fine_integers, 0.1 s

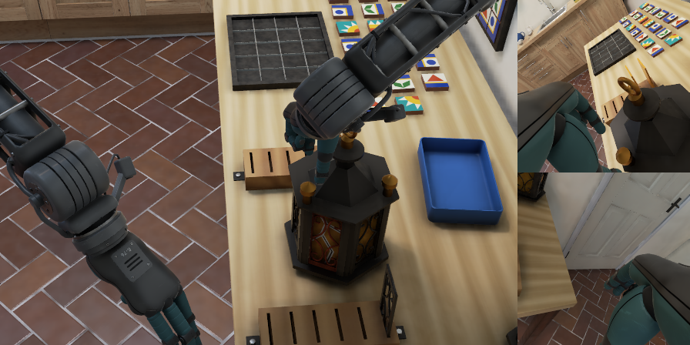R 265 -260 1005, 1 0 -100, 99 17 1, 96, tips 15 -12 123, 21 106 124, 4 106 125, -13 107 122. L 219 55 1059, 1 -1 -100, 87 -49 1, 31, tips 15 -15 124, 15 -78 125, 6 -44 75, -10 -40 66. Base. Camera 733 -498 1752, -55 47 -69, 65 76 0
26510,-25974,100520,20179,24014,120,9600,1494,-1203,12307,2111,10565,12424,394,10634,12532,-1255,10670,12162,21928,5492,105949,27045,15757,41,3058,1518,-1526,12402,1544,-7811,12480,620,-4355,7467,-986,-4019,6645,0,0,0

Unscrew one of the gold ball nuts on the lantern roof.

26501,-25970,100533,20180,24018,128,9600,1492,-1201,12307,2112,10562,12425,393,10631,12533,-1256,10666,12164,21090,5286,104449,28255,13463,26,3070,1519,-1495,12405,1545,-7830,12482,619,-4306,7394,-985,-4019,6655,-15,-17,1
